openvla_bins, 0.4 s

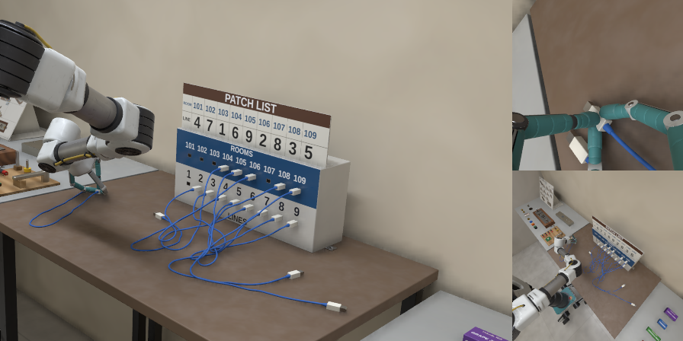R -469 56 1976, 13 51 85, -23 85 -47, 5, tips 0 -4 195, 11 3 198, -11 3 198. Base. Camera 646, 7 -96 -28

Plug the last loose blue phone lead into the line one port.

141 91 113 131 143 131 34 128 128 129 127 129 128 129 129 128 128 128 128
